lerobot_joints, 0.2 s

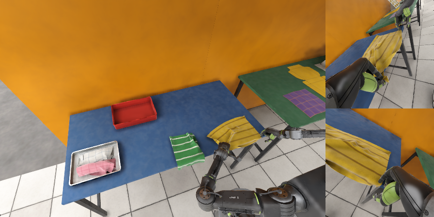R joints 83 67 -106 129 38 -53 85, 425 -202 821, 0 22 -98, 100 0 0, 20, tips 15 23 124, 15 72 125, 6 43 73, -10 40 64, -21 39 58. L joints 53 65 -71 119 72 -38 9, 422 152 820, 0 -22 -98, -70 70 -16, 0, tips 17 -36 125, 17 -51 126, 7 -45 63, -10 -43 56, -22 -42 51. Torso joints 354. Base. Camera 58 747 1909, 64 -20 -74, -31 -95 -2
{"right_j1.pos": 83.3, "right_j2.pos": 67.0, "right_j3.pos": -105.7, "right_j4.pos": 128.8, "right_j5.pos": 37.6, "right_j6.pos": -52.5, "right_j7.pos": 85.1, "right_grip.pos": 21, "right_thumb_x.pos": 15.0, "right_thumb_y.pos": 22.8, "right_thumb_z.pos": 124.4, "right_index_x.pos": 15.0, "right_index_y.pos": 71.7, "right_index_z.pos": 125.1, "right_middle_x.pos": 5.9, "right_middle_y.pos": 43.4, "right_middle_z.pos": 72.7, "right_ring_x.pos": -10.2, "right_ring_y.pos": 40.0, "right_ring_z.pos": 64.3, "right_little_x.pos": -21.1, "right_little_y.pos": 39.3, "right_little_z.pos": 58.2, "left_j1.pos": 53.5, "left_j2.pos": 64.5, "left_j3.pos": -71.1, "left_j4.pos": 118.9, "left_j5.pos": 71.9, "left_j6.pos": -38.0, "left_j7.pos": 9.2, "left_grip.pos": 0, "left_thumb_x.pos": 16.8, "left_thumb_y.pos": -36.4, "left_thumb_z.pos": 124.8, "left_index_x.pos": 16.6, "left_index_y.pos": -51.1, "left_index_z.pos": 125.5, "left_middle_x.pos": 6.6, "left_middle_y.pos": -45.4, "left_middle_z.pos": 62.5, "left_ring_x.pos": -10.1, "left_ring_y.pos": -43.2, "left_ring_z.pos": 55.8, "left_little_x.pos": -21.9, "left_little_y.pos": -41.8, "left_little_z.pos": 50.7, "t1.pos": 354.3, "forward.pos": 0.0, "left.pos": 0.0, "turn_left.pos": 0.0}

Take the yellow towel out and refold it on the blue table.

{"right_j1.pos": 83.2, "right_j2.pos": 67.2, "right_j3.pos": -105.7, "right_j4.pos": 129.1, "right_j5.pos": 37.4, "right_j6.pos": -52.7, "right_j7.pos": 85.2, "right_grip.pos": 22, "right_thumb_x.pos": 15.1, "right_thumb_y.pos": 21.1, "right_thumb_z.pos": 124.4, "right_index_x.pos": 14.9, "right_index_y.pos": 72.2, "right_index_z.pos": 124.8, "right_middle_x.pos": 5.8, "right_middle_y.pos": 43.5, "right_middle_z.pos": 73.4, "right_ring_x.pos": -10.2, "right_ring_y.pos": 39.9, "right_ring_z.pos": 65.7, "right_little_x.pos": -20.8, "right_little_y.pos": 39.4, "right_little_z.pos": 58.9, "left_j1.pos": 53.5, "left_j2.pos": 64.5, "left_j3.pos": -71.1, "left_j4.pos": 118.9, "left_j5.pos": 71.9, "left_j6.pos": -38.0, "left_j7.pos": 9.2, "left_grip.pos": 0, "left_thumb_x.pos": 18.8, "left_thumb_y.pos": -66.4, "left_thumb_z.pos": 111.2, "left_index_x.pos": 22.6, "left_index_y.pos": -22.3, "left_index_z.pos": 110.6, "left_middle_x.pos": 6.6, "left_middle_y.pos": -45.2, "left_middle_z.pos": 63.1, "left_ring_x.pos": -10.2, "left_ring_y.pos": -43.5, "left_ring_z.pos": 55.7, "left_little_x.pos": -21.5, "left_little_y.pos": -41.8, "left_little_z.pos": 50.6, "t1.pos": 354.3, "forward.pos": 0.1, "left.pos": 0.1, "turn_left.pos": 0.0}
